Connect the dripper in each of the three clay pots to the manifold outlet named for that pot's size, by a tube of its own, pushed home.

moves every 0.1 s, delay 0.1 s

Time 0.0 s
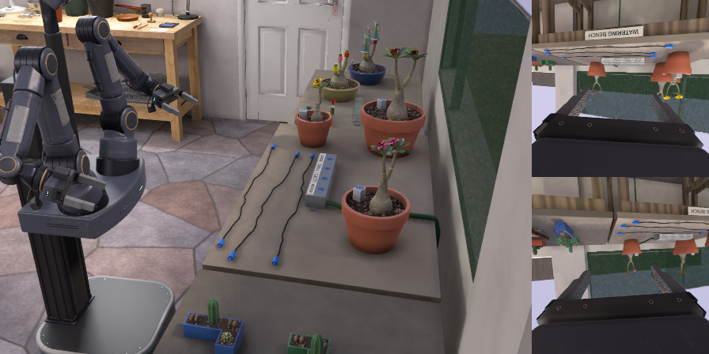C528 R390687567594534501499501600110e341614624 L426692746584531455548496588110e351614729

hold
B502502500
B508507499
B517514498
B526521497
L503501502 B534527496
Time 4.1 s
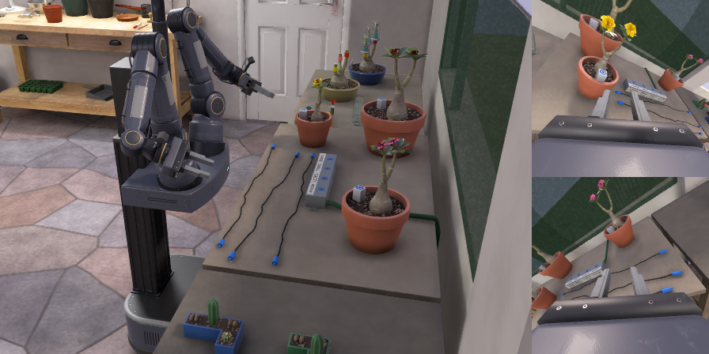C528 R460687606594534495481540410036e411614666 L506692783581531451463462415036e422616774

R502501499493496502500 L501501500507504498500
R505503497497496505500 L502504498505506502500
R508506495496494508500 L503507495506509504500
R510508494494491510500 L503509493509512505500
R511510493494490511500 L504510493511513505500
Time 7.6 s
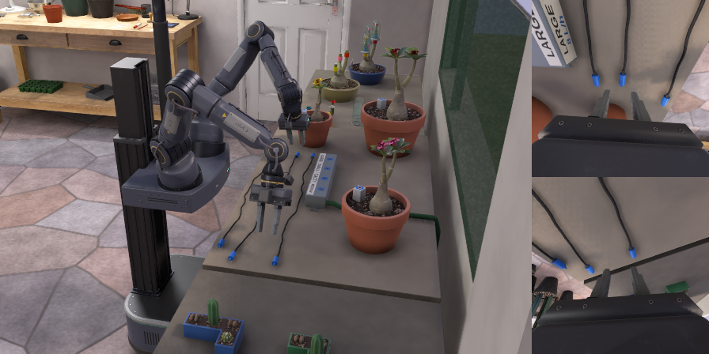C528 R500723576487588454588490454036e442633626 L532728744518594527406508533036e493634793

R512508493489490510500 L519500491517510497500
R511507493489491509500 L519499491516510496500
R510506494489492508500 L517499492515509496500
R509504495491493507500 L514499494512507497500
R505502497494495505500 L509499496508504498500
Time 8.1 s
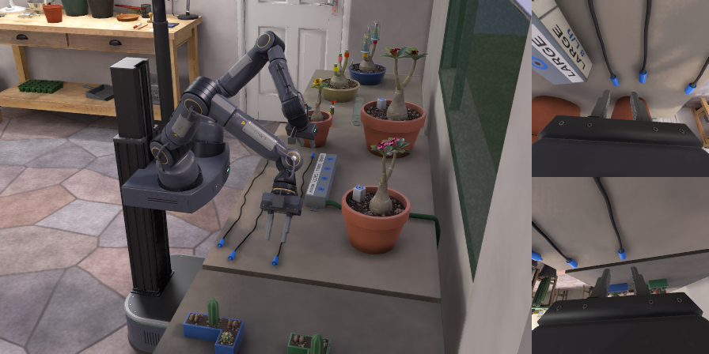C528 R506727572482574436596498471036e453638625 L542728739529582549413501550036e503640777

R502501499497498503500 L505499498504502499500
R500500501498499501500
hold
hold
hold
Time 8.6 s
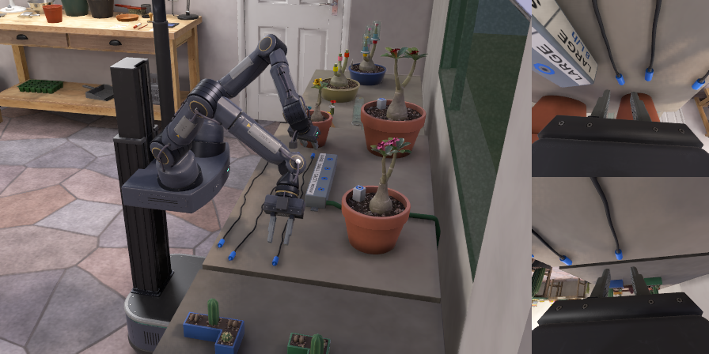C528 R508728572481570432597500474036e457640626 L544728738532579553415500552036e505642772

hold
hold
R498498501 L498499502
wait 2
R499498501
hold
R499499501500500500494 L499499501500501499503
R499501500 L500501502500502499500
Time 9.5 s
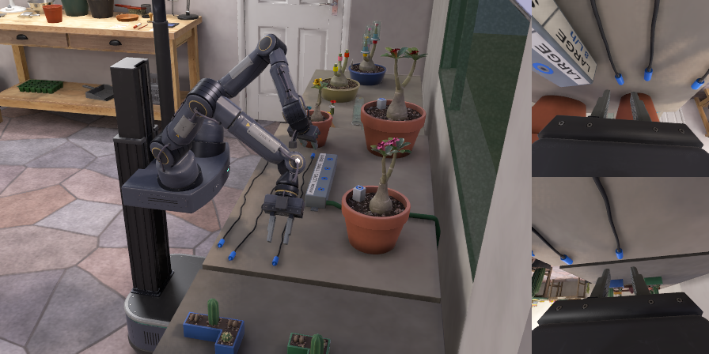C528 R507727572481571432597500474036e456639626 L544728738532579552415500552036e505641772

R498503498500499500500 L500503502500504500500e503503504
R497507495500497499500 L502508505500508500500
R497512493500496499500 L504512507500512500500
R496518491 L505517508500510500500
R497521491500498500500 L505521508500506500500
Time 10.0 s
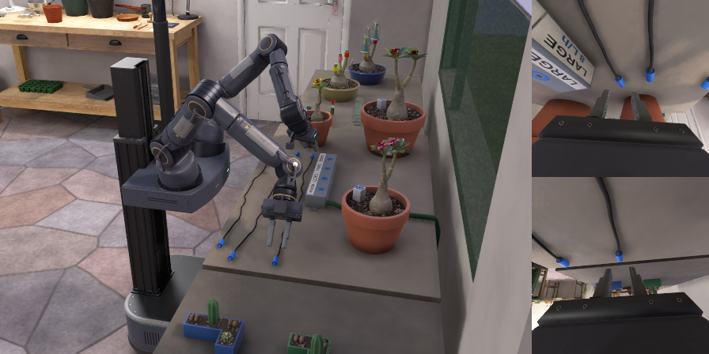C528 R507730570484571431597500477030e456640625 L544730740537579550420500559039e505642775

R498521494 L504521506
R498515497 L502516504
R498510499 L500511502
R499505500 L499505501
L499503501
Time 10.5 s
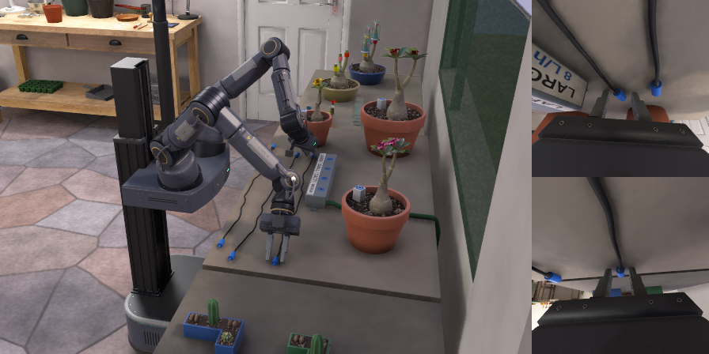C528 R506740566485571431598500479030e459644622 L547740742540579547424500566039e508645775

hold
hold
R499502501
R499501501501500499470 L499502501499500500461
hold
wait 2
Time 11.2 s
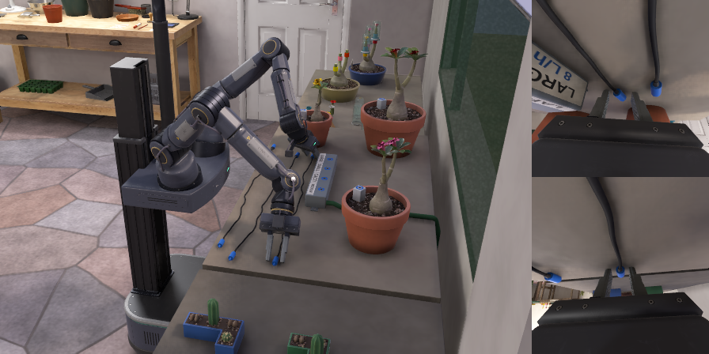C528 R506740566485571431598499479030e459645622 L546740742541578547425500566037e508645775

hold
hold
R502501500500500500500
R502499500 L501500500
R501496501 L501497500
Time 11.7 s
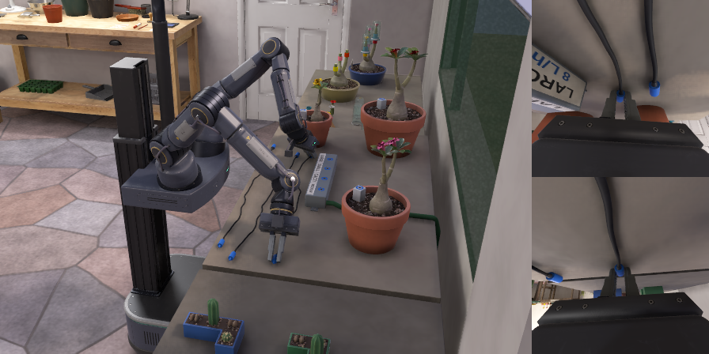C528 R505740567485571431598500478014e459645622 L546740742541579547424500566013e508645775

R500486502 L502488500
R499475503501500499500e488489502 L503477500499500500500
R501466508502501496500e483485504 L510469498496500499500
R504461512504503494500 L520465496492500499500
R507459519506504491500 L531466494488499499500
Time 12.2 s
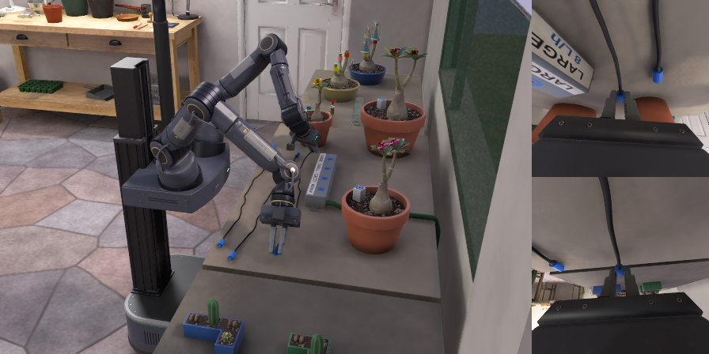C528 R506731568486572432598498478014e454640624 L549732742541580544425502566013e505641778

R509459524508505489500 L539468492485499499500e497499518
R509463529509505488500 L543472492482499498500e500504519
R510469531509506487500 L541476493481499498500e501506518
R510473534509506487500 L537479494480498498500e501506518
R511477535509506488500 L531482495480498498500
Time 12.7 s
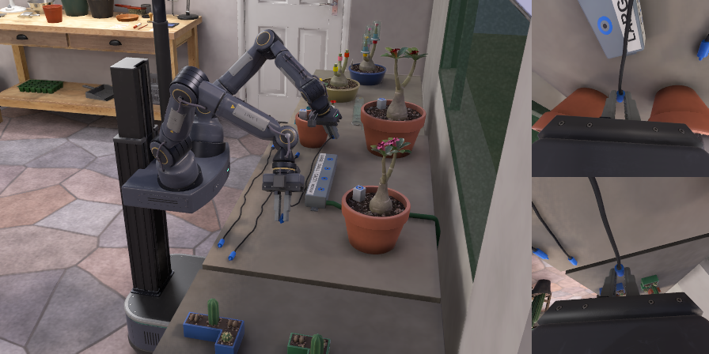C528 R511714579495581442594485470014e443631629 L566718738542587525424519562013e502641787

R513481538508506488500 L527483495480497498500
R514483540508506488500 L524482495480496499500
R515484542508506488500 L520481494481496499500
R515486544508507487500 L517480494481495499500
R517489547507507487500 L514480494481494500500
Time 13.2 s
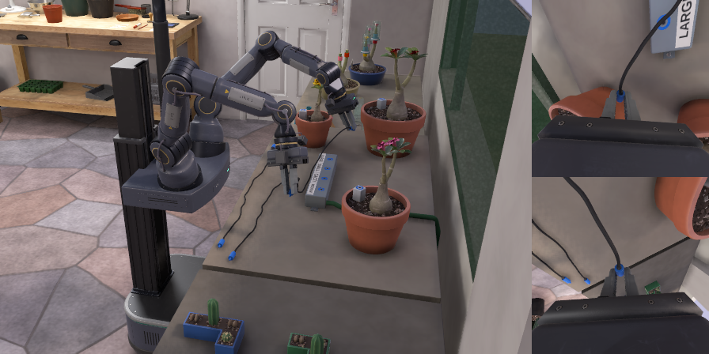C528 R518702600510589456584469455014e438626634 L583707734543590493421542545013e503644795

R518492549507507488500 L511480495481493501500
R520496551508508488500 L509481496481493502500
R520500551509508488500 L507482498481492502500
R519504549509507489500 L505484500482491503500
R519505549509507489500 L504484501483490504500
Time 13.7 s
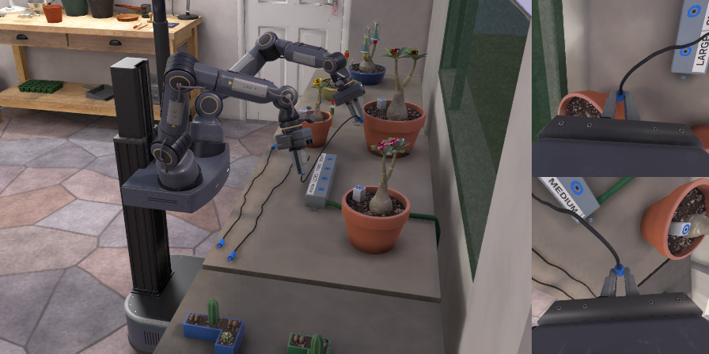C528 R529699626525591466568459439014e439624638 L589697732544584468416551518013e503646801

R519506549509508489500 L504483503484490504500
R519505548509508489500 L506482507484489504500e499506512
R519505547510508489500 L508481511484489504500
R519505547510508489500e517504505 L511482515484488504500
R518505546511508490500 L514484518485488504500
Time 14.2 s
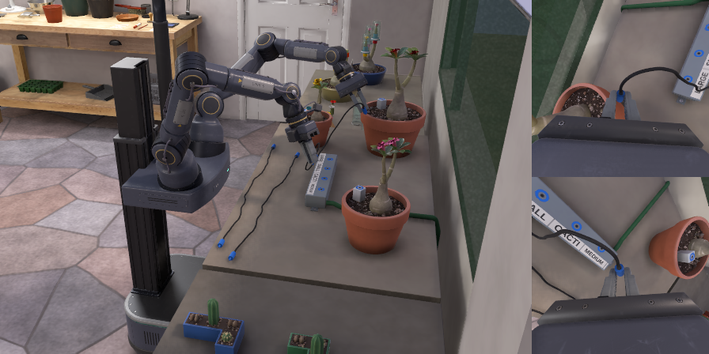C528 R539702651538589476550458424014e446625642 L592689735546576453412545487013e501648807

R518506547512508489500 L517485522486487505500
R518505546512508489500 L518486525486486505500
R517506546512508489500 L517487527486486505500
R515505543513507490500 L516488528487485505500
R515506542513507490500 L515488528488485506500
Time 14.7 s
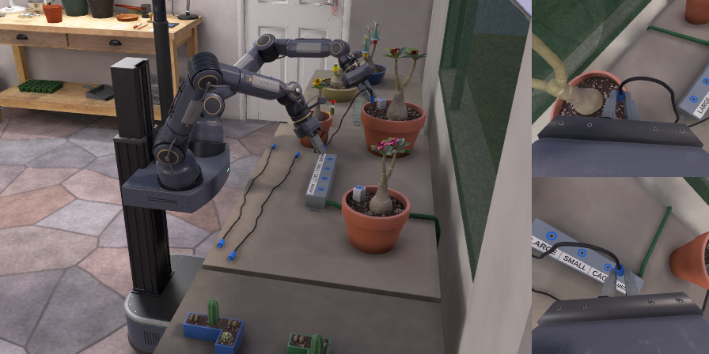C528 R549705675552584487531467411014e455626647 L601681746552566446415530456013e500651812

R514505538513506491500 L513488526490484505500
R513505537514505491500 L511489526490484505500
R512503534514504491500 L510488525491483505500
R511503532513504492500e513504511 L508489523491483505500
R510502528512504493500 L506490520493484504500
